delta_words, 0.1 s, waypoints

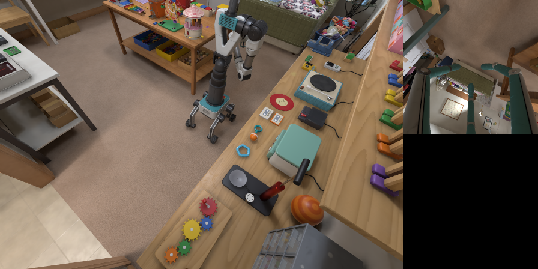R 521 878 1710, 52 63 58, -74 0 67, 60, tips 0 -36 200, 31 18 199, -31 18 200. Base. Camera 1661, 5 83 56, 100 -6 0

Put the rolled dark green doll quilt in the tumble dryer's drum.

R right 0 cw 1 open 1t500500500i500500500m500500500 B511500500
